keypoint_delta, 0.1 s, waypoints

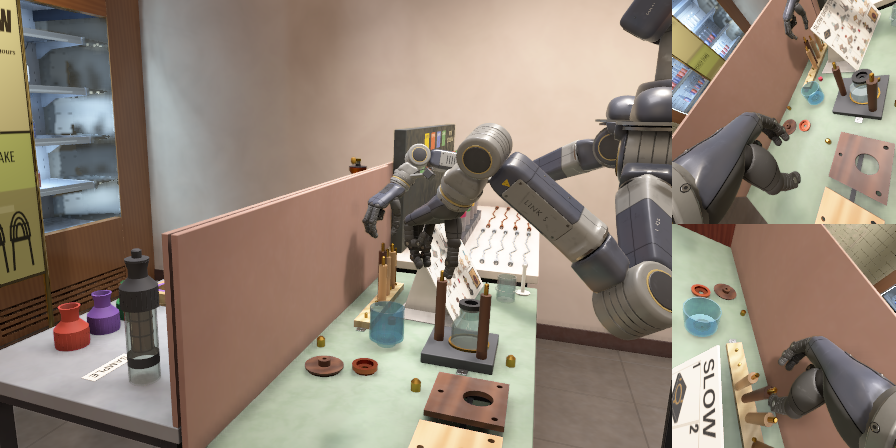R 140 330 1455, 0 100 0, -91 0 -42, 48, tips 15 15 124, 24 78 125, 7 78 125, -10 40 66, -21 39 60. L 177 259 883, 0 100 0, 48 0 -88, 51, tips 15 -14 125, 23 -80 126, 6 -80 125, -10 -40 66, -21 -39 60. Base. Camera 559, 0 21 98, 100 -1 0

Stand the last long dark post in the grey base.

R502513512505499502497499499t500500500i500500500m500500500r500500500l500500500 L500501499497500504501500496t500500500i500501500r500499500l500500500 B500501500
